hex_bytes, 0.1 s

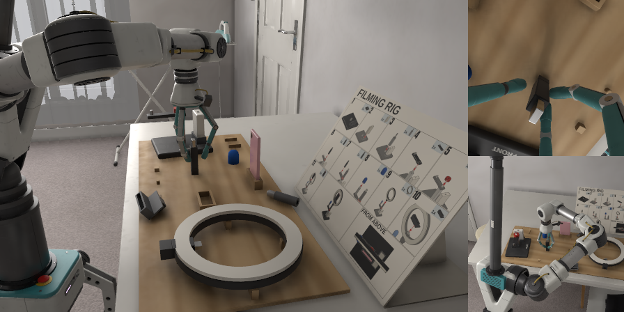R -116 415 982, 1 100 1, -97 1 -22, 26, tips 0 -36 199, 9 6 200, -10 5 199. Base. Camera 476, 0 39 92, 100 0 0

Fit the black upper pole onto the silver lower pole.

800800800800800800E3D8008218007E17ED8008187F5801800800800
